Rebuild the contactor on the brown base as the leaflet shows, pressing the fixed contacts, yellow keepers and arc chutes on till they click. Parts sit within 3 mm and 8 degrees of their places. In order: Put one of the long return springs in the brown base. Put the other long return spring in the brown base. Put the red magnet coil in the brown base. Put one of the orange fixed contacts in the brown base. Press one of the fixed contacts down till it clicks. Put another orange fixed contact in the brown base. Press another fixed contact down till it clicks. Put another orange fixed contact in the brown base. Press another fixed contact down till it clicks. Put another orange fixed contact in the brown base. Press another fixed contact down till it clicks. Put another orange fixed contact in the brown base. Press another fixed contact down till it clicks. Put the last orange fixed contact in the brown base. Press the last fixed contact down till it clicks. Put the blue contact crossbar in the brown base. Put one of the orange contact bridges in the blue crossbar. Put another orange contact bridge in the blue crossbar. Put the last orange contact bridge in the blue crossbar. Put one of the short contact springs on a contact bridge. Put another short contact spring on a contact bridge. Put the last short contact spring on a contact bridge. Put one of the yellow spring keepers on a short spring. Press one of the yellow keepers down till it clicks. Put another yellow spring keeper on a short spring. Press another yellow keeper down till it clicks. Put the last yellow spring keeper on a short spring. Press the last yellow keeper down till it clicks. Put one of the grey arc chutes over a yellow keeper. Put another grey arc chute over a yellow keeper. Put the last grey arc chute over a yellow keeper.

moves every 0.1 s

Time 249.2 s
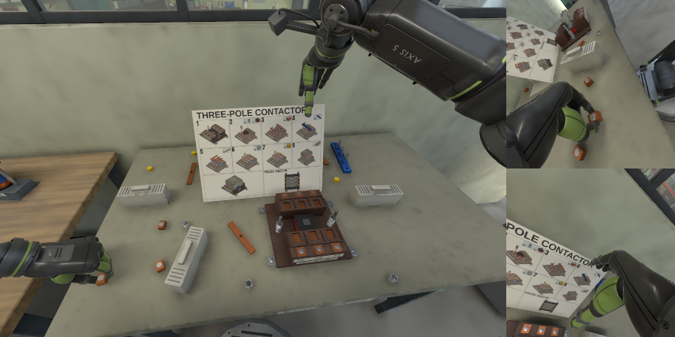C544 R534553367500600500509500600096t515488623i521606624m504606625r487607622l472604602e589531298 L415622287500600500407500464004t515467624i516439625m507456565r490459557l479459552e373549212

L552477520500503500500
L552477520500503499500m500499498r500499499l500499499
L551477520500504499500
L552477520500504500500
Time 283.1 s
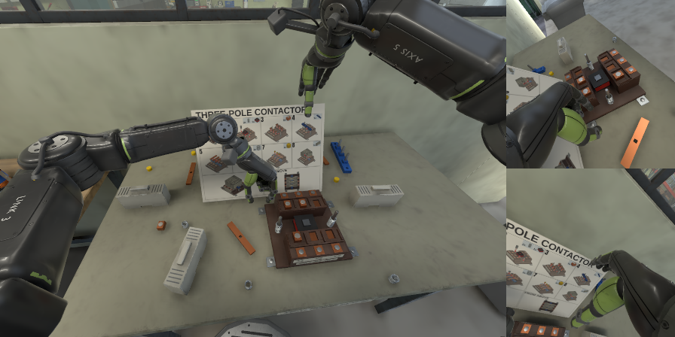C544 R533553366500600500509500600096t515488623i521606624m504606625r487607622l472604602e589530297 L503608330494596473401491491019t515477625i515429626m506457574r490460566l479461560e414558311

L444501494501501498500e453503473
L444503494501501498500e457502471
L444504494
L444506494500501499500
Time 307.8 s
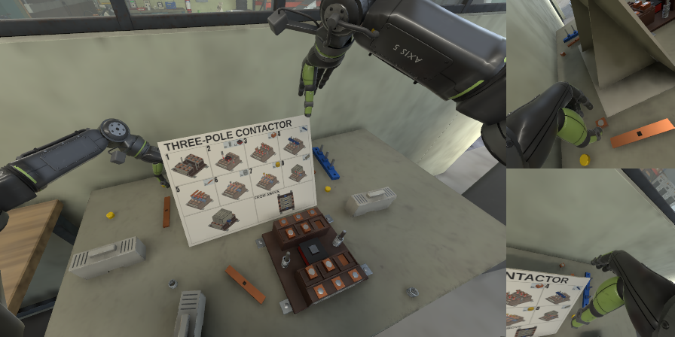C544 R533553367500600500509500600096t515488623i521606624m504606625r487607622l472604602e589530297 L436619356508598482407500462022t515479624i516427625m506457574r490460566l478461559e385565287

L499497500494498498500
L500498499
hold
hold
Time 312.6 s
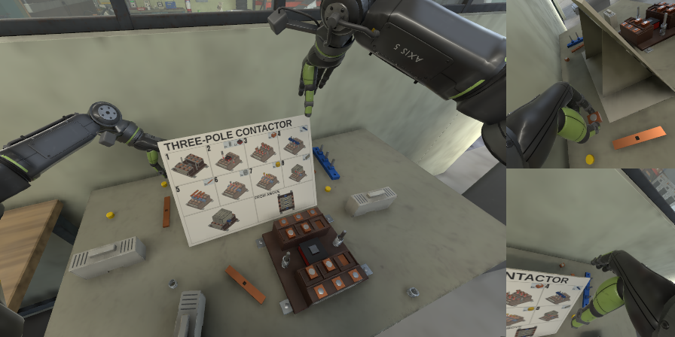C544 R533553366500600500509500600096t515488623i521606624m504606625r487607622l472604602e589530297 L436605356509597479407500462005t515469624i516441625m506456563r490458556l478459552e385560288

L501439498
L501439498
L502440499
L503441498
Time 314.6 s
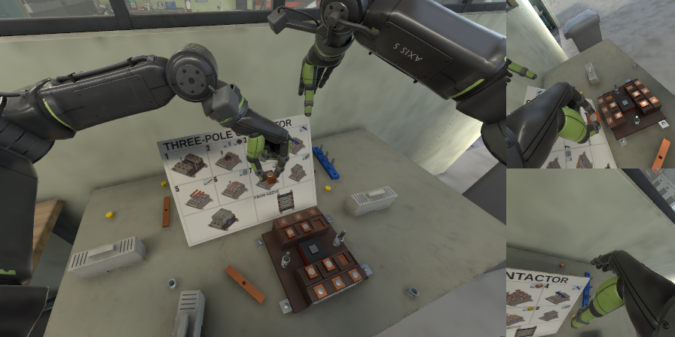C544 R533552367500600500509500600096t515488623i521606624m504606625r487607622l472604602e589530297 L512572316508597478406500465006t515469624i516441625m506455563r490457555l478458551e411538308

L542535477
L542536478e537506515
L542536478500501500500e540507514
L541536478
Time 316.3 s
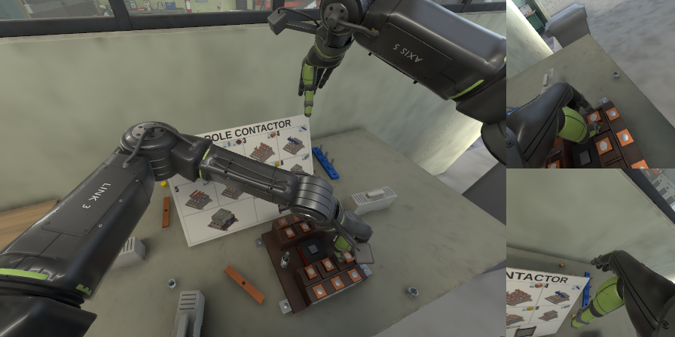C544 R533553367500600500509500600096t515488623i521606624m504606625r487607622l472604602e588530297 L555613294508597478406500466006t516468624i516441625m506455563r490457555l478458551e455555318

L497499500
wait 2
L499499499
hold
L499500499502501503500e505493500
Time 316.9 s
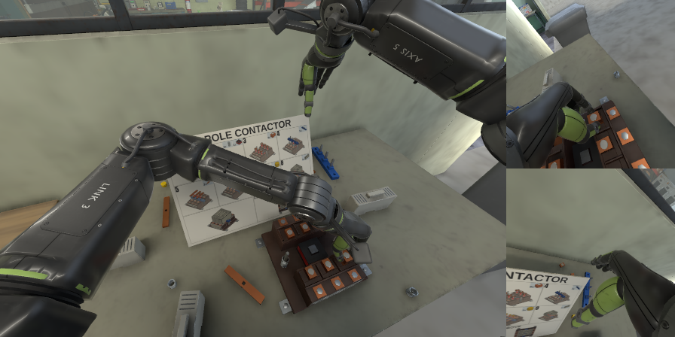C544 R533553367500600500509500600096t515488623i521606624m504606625r487607622l472604602e589530297 L555613294508597478406500466006t516468624i516441625m506455563r490457555l478458551e454555318

L500501498505501508500
L501502498506501510500
L501503498505500508500
L501501498503500504500e507505499
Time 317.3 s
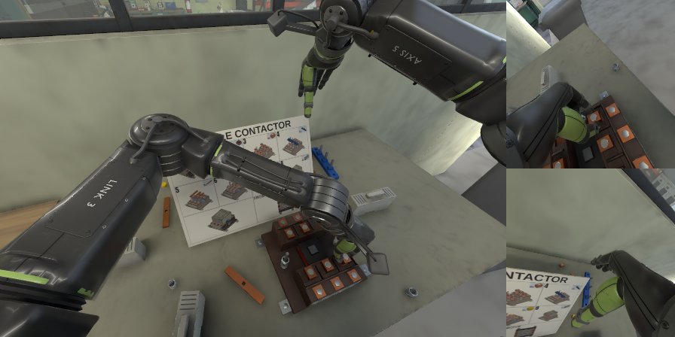C544 R533553367500600500509500600096t515488623i521606624m504606625r487607622l472604602e589531297 L554615294496599485406491467006t516468624i516441625m506455563r490457555l478458551e461551317

L501500498
L500500498e501511500
L501499497e500513500
L500500497499500498500e497518500
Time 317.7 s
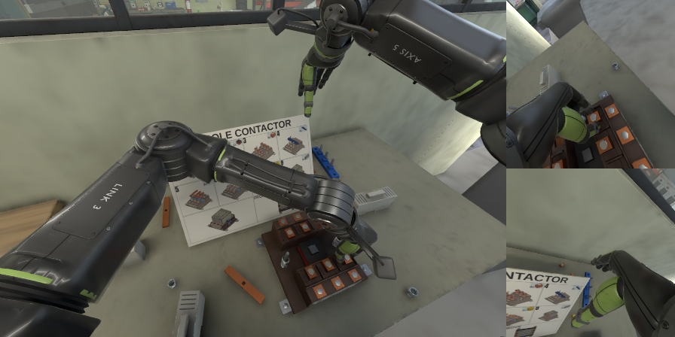C544 R533553367500600500509500600096t515488623i521606624m504606625r487607622l472604602e589530297 L555614294495599486406491467006t516469624i516441625m506455563r490457555l478458551e462555317

L498501499496500495500e488522501
L497502500494500492500
L496503500495500492500
L497502499496501495500
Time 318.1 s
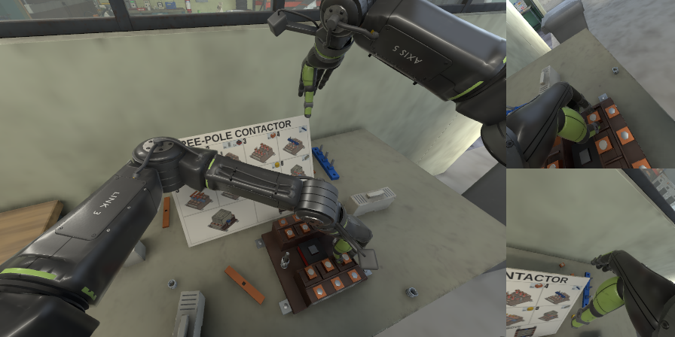C544 R533553366500600500509500600096t515488623i521606624m504606625r487607622l472604602e589531297 L555616294505598480406498467006t515468624i516441625m506455563r490457555l478458551e456563317

L498501499498501498500
L499500499500500499500
hold
hold
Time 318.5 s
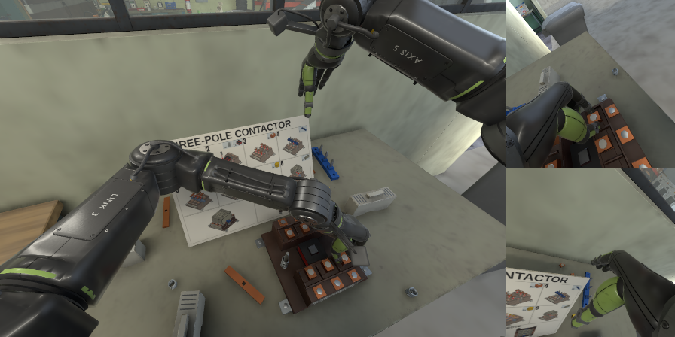C544 R533553366500600500509500600096t515488623i521606624m504606625r487607622l472604602e589531297 L555616294507597478405499468006t515468624i516441625m506455563r490457555l478458551e454565318

Lt500494498i501506498
Lt500501500i500501500
Lt500502500i500498500
L499501499t500504500i499496500
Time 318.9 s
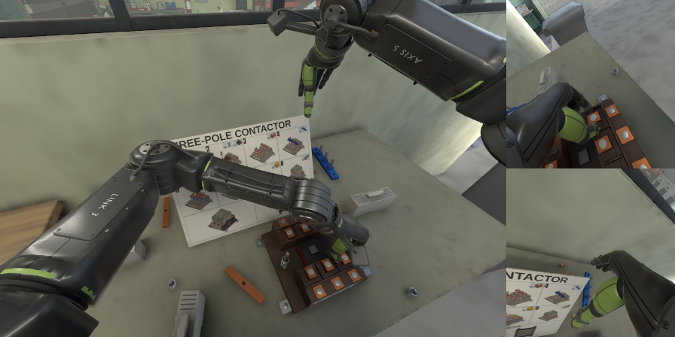C544 R533553367500600500509500600096t515488623i521606624m504606625r487607622l472604602e589531297 L555616294507597478405499468008t515470624i516439625m506455563r490457555l478458551e454565318

Lt500506500i499492500m500500502r500501502l500501501
Lt500507500i499491500m500499504r500502506l501503503
Lt500508501i500491500m500500505r500501504l500501504
L499500499t500509502i499490501m500502507r500501503l501501503
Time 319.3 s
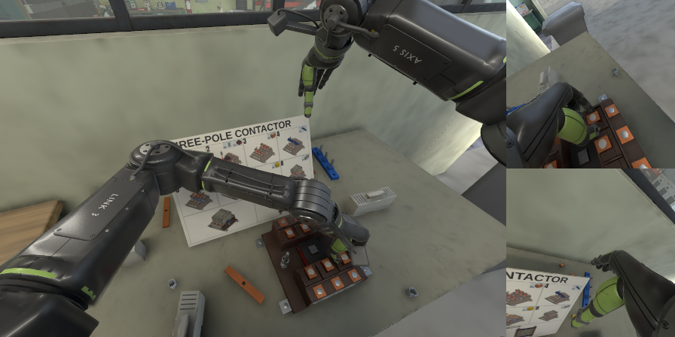C544 R533553367500600500509500600096t515488623i521606624m504606625r487607622l472604602e589531297 L555616294507597478405499468009t515470623i516437623m507455568r490459560l478460554e454565318

Lt500510502i499489502r500501505l501501505
Lt500507502i499490502m500501505r500501506l501501505
L499496499t500500501i500497501r500500503
L499489499t500495499i500503500m500499499r500499498l500499499
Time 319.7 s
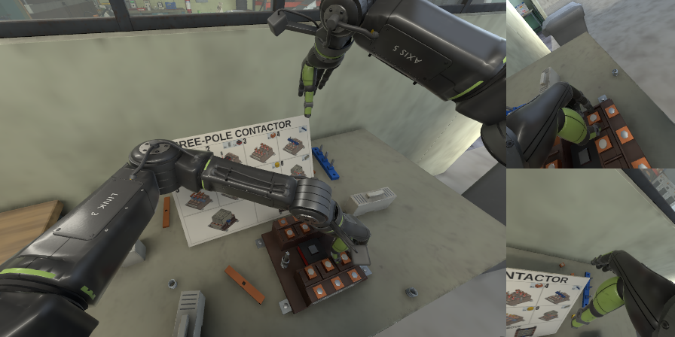C544 R533553367500600500509500600096t515488623i521606624m504606625r487607622l472604602e589531297 L555615294506597478405499468012t515472624i516433625m507457573r490460565l479461559e454564318

L496486497500501504500t500492498i500507499m500500497r500500497l501500497
L488488493500502511500t500504501i499498501m500500501r500500502l500500501
L487493493500502512500r500500502l500500502
L493498496r500500502l500500502
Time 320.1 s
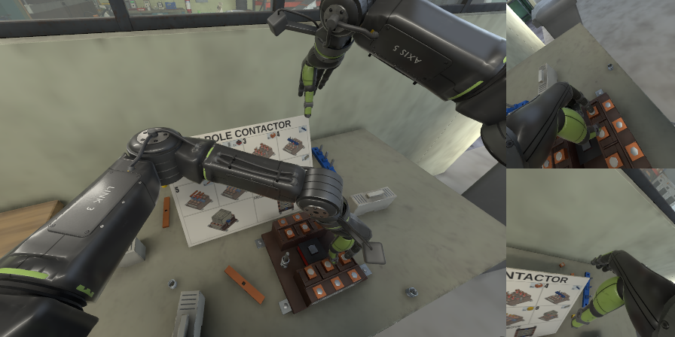C544 R533553367500600500509500600096t515488623i521606624m504606625r487607622l472604602e589531297 L550611292493597478406487470013t515473624i515433625m507457574r490460565l479461559e457558318

L498503499500501502500i500498500r500500501
L499507500e501500500
L499509499
L497512498
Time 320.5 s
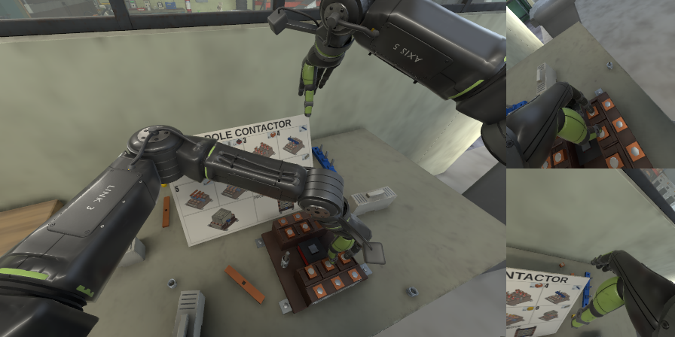C544 R533552367500600500509500600096t515488623i521606624m504606625r487607622l472604602e589530298 L551612292494597479405487471013t515474625i516436624m507457574r490460566l479461559e457557318

L497512498i499495502
Li499493503
Li499492503
Li499490503
Li499488503
Rm500499500 Li498487503
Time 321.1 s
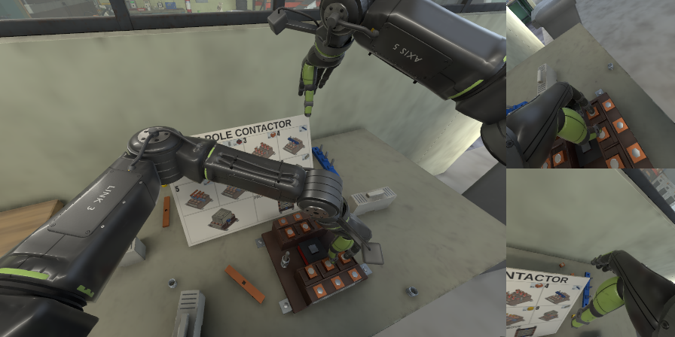C544 R533552367500600500509500600096t515488623i521606624m504606625r487607622l472604602e589530298 L551612293495598479405488471013t515474625i516437624m507457574r490460566l479461559e457557318

Ri498500500m500485500r500492501l500499501 Li498486503
Ri496500500m500453485r500462496l502480507 Li498486503
Ri495500500m501446465r502438471l505448498 Li498485502
Rm502461454r503449450l507439471 Li498484502
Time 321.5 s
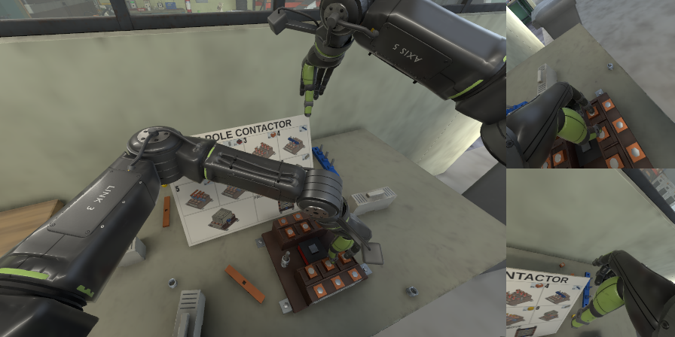C544 R533552367500600500509500600076t515488623i517605624m505552599r488551603l475562606e589530298 L551612293495598479405489471013t515474625i515436625m507457574r490460566l479461559e457557318

Ri498500500m502485466r503477453l505462452 Li498484502
Rl502489465 Li498483502
Rr500500492l500501484 Li498482502
Rl501500497 Li498482502
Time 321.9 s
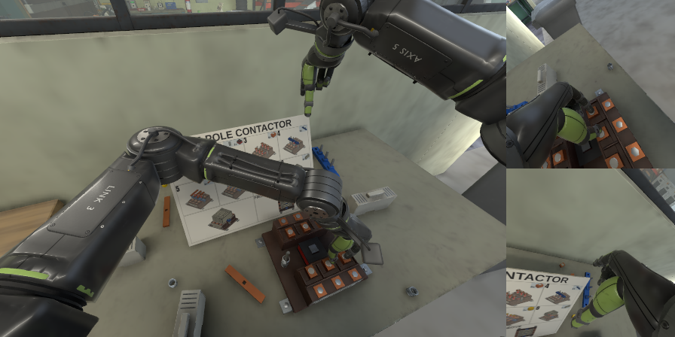C544 R533552367500600500509500600072t515488623i515606624m506544575r490540567l479539561e589530298 L551612293495598479405489471014t515474625i515435624m507457574r490460566l479461559e457557318

Rr500500499l500500498 L496505498t500502500i498479502
L494492499i498478502
L483480502501500501500i498480501
L465473506502500500500i500499500
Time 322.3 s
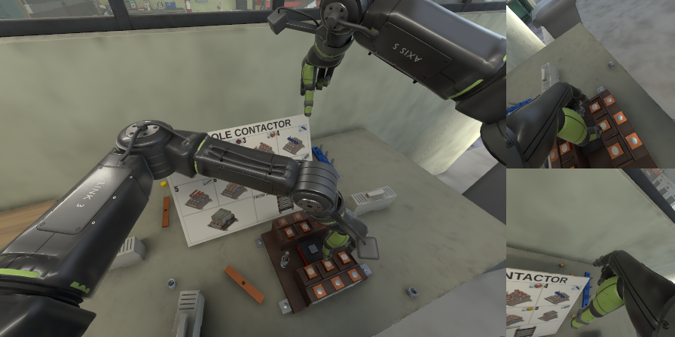C544 R533553367500600500509500600072t515488623i515606624m506544574r490540566l478539560e588530297 L545606293493598480405487471026t515476625i513414626m507457574r490460566l479461559e453554318

L449472509503500499500i501512500
L444474510504500499500i502514499e442484496
L444476510504501499500i501510499e442484490
L445476510504501499500
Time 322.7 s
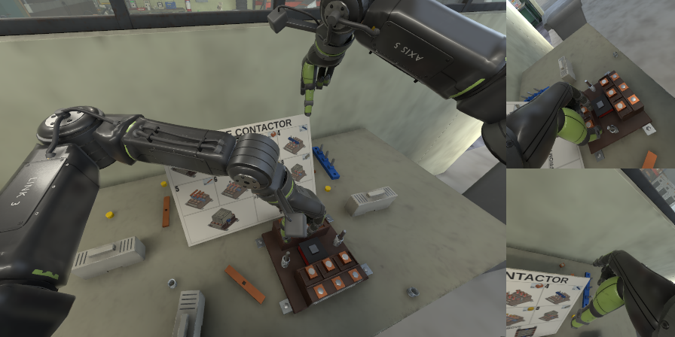C544 R533552367500600500509500600072t515488623i515606624m506544574r490540566l478539560e589530297 L522595298495599486405491470019t515477625i515429626m507457574r490460566l479461559e429547316

L445476510503500499500
L445476511503500500500
L444477511504501500500
L445478511504501499500e445498463
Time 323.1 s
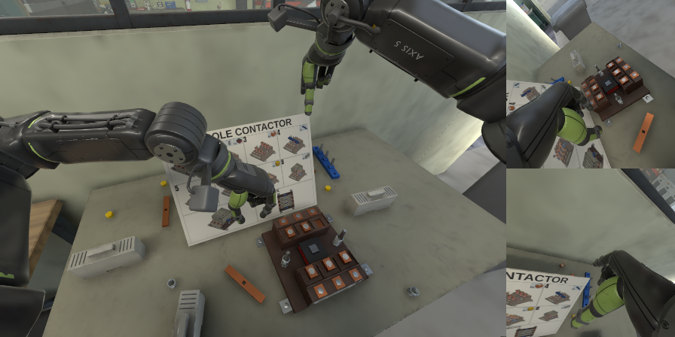C544 R533552367500600500509500600072t515488623i515606624m506544574r490540566l478539560e589530297 L498585304497600492405495470018t515476625i515430626m507457574r490460566l479461559e403545305

L444479511504500499500e449500458
L444479511504500500500e453502455
L445479511503501500500
L444478512503501499500
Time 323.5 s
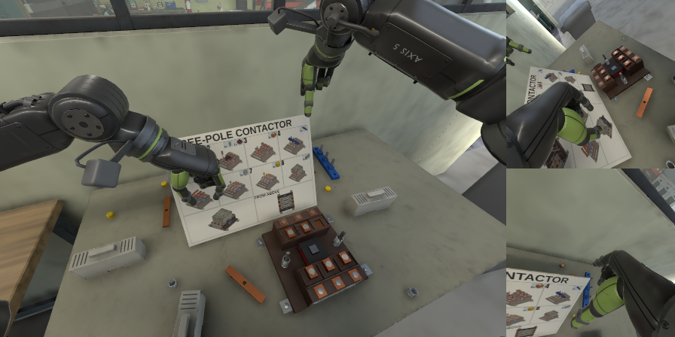C544 R533552367500600500509500600072t515488623i515606624m506544574r490540566l478539560e589530298 L473577310499600497405498470018t515476625i515430626m507457574r490460566l479461559e383546286

L451482510503500499500
L463486507503500500500
L477490504
L491495502
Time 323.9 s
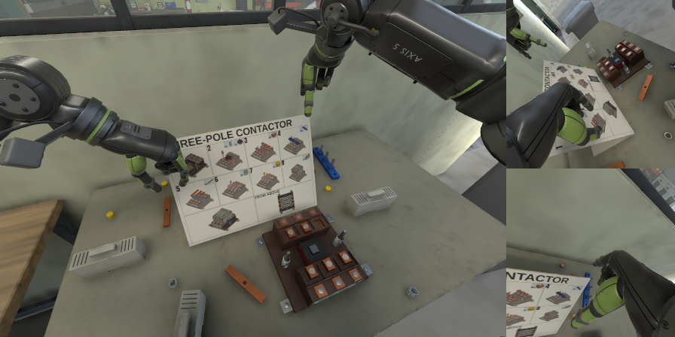C544 R533552367500600500509500600072t515488623i515606624m506544574r490540566l478539560e589530298 L459572313500600501405500470018t515476625i515430626m507457574r490460566l479461559e375549272

hold
hold
hold
hold
L501499498
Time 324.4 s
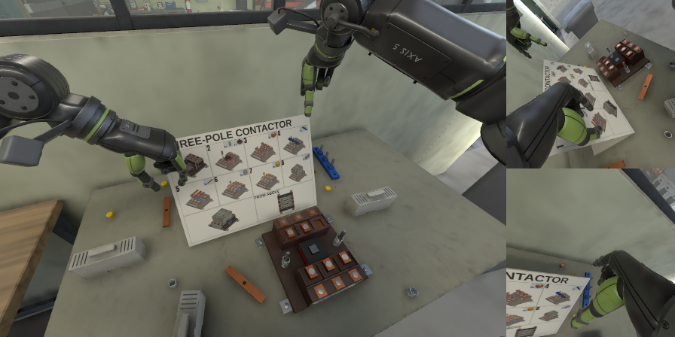C544 R533553367500600500509500600072t515488623i515606624m506544574r490540566l478539560e589530298 L459572313500600500405500470018t515476625i515430626m507457574r490460566l479461559e375548272

L503499498
hold
hold
hold
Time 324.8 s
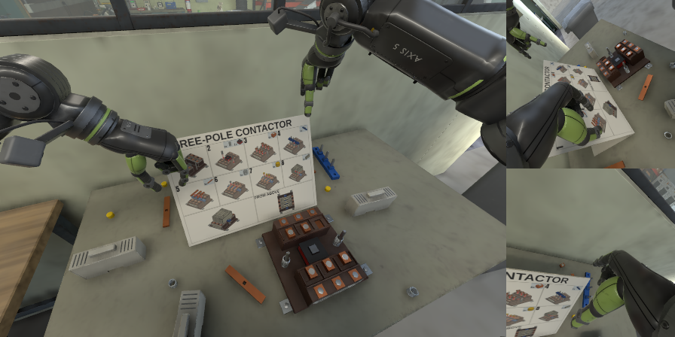C544 R533552367500600500509500600072t515488623i515606624m506544574r490540566l478539560e589530298 L459572313500600500405500470018t515476625i515430626m507457574r490460566l479461559e375548272

hold
B500496505
B500488515
B501478526
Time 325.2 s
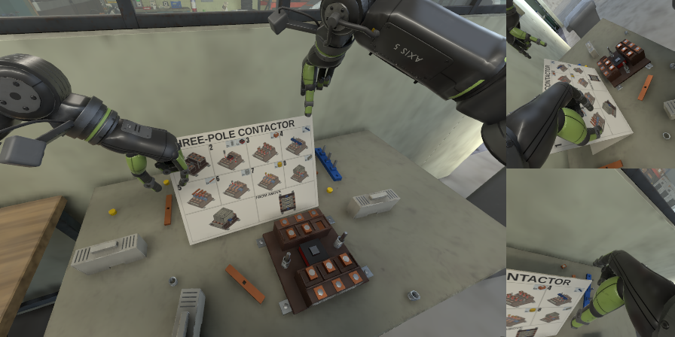C544 R534552367501600500509500600072t515488623i515606624m506544574r490540566l478539560e591530296 L460572313500600500405500470018t515476625i515430626m507457574r490460566l479461559e376548273

B501470535
B502463544
B503456552
B503449560
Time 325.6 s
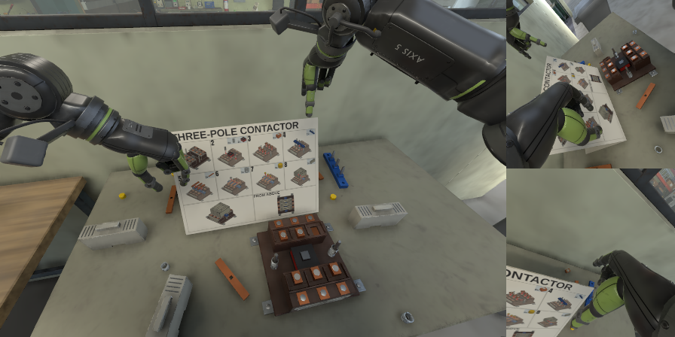C544 R534552367500600500509500600072t515488623i515606624m506544574r490540566l478539560e589531296 L460572313500600500405500470018t515476625i515430626m507457574r490460566l479461559e374548276

B503445566
B504441571
B505438575
B506436577
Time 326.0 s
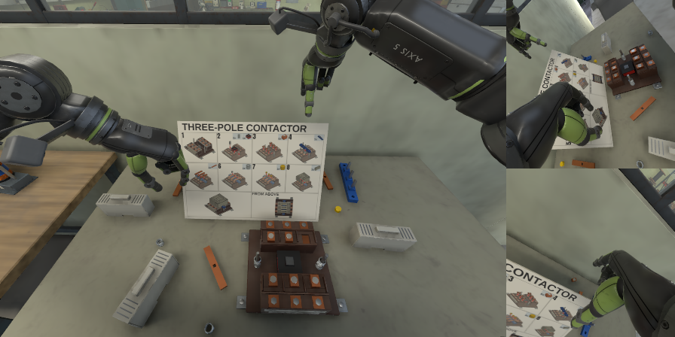C544 R534552367500600500509500600072t515488623i515606624m506544574r490540566l478539560e588531296 L460572313500600500405500470018t515476625i515430626m507457574r490460566l479461559e373548277

B506435578
B505435578
B505437575
B504440571
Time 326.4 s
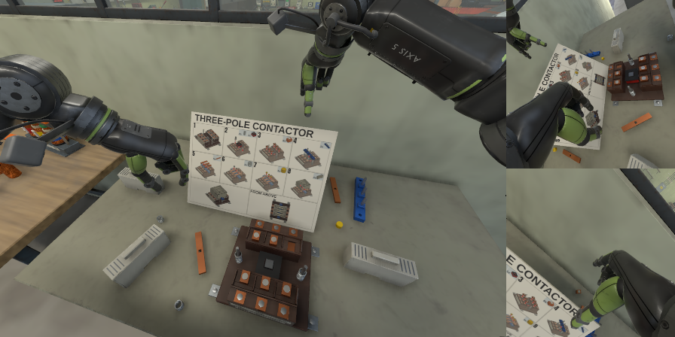C544 R533553367500600500509500600072t515488623i515606624m506544574r490540566l478539560e587530296 L459572313500600500405500470018t515476625i515430626m507457574r490460566l479461559e372548277

B504445567
B503450561
B503456553
B502462545
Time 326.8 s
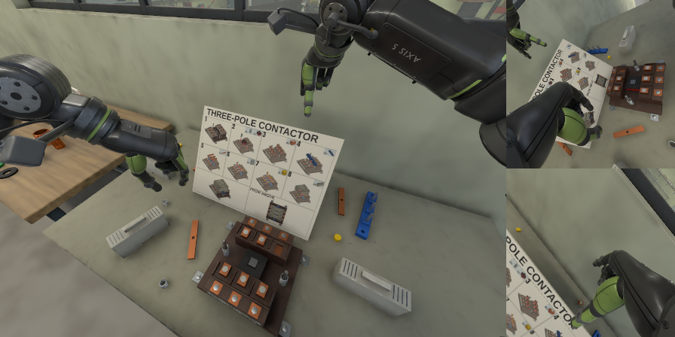C544 R533553367500600500509500600072t515488623i515606624m506544574r490540566l478539560e587530297 L459572313499600500405500470018t515476625i515430626m507457574r490460566l479461559e373548275

B501469537
B501477527
B501486517
hold
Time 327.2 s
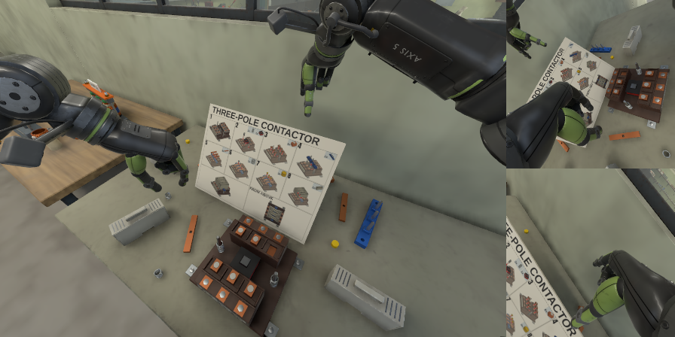C544 R533553367500600500509500600072t515488623i515606624m506544574r490540566l478539560e588530298 L459572313499600500405499470018t515476625i515430626m507457574r490460566l479461559e373548273

hold
hold
hold
hold
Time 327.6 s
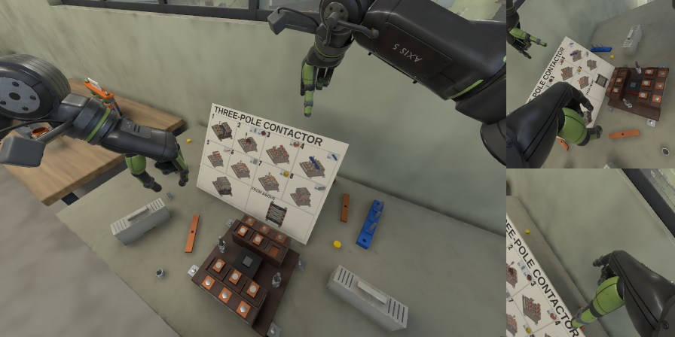C544 R533552367500600500509500600072t515488623i515606624m506544574r490540566l478539560e590530298 L459572313500600500405500470018t515476625i515430626m507457574r490460566l479461559e375548272

hold
hold
hold
hold
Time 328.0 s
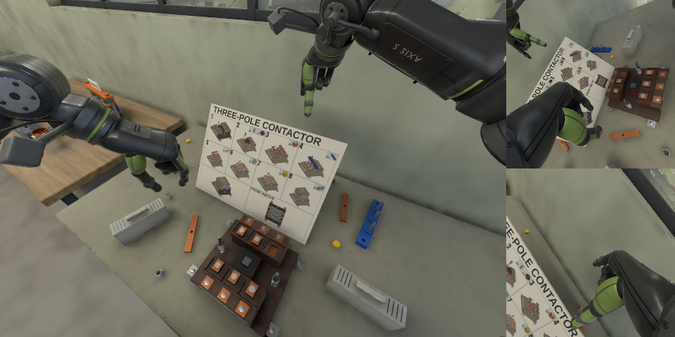C544 R533553367500600500509500600072t515488623i515606624m506544574r490540566l478539560e589530298 L459572313500600500405500470018t515476625i515430626m507457574r490460566l479461559e375548272

hold
hold
R501499498500500501500
R500500497499499502500
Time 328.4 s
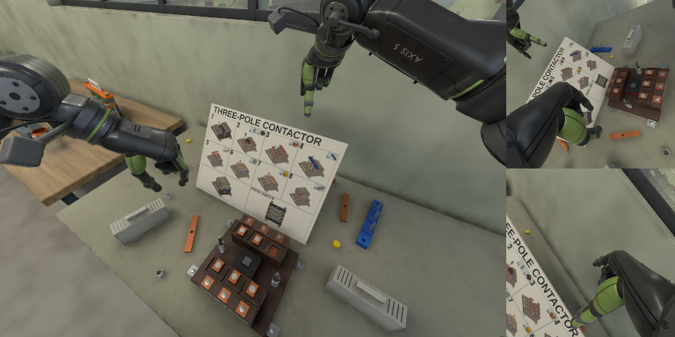C544 R533553367499600500509500600072t515488623i515606624m506544574r490540566l478539560e589530298 L459572313500600500405500470018t515476625i515430626m507457574r490460566l479461559e375548272

R498502496498499504500
R496504495498499507500e505502498
R494505493497498509500e507502497
R492504491496497511500e508504497
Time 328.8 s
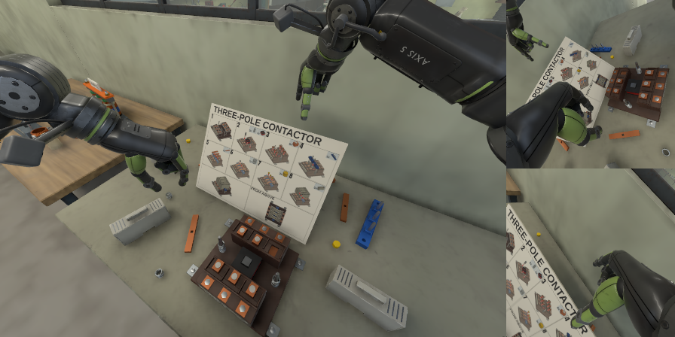C544 R530555364488599495506506600072t515488623i515606624m506544574r490540566l478539560e591531297 L459572313500600500405500470018t515476625i515430626m507457574r490460566l479461559e375548272

R490504488495497514500e510506497
R489504486494498516500e512508496
R488502484493498518500e513508495
R487500482491498521500e515509493
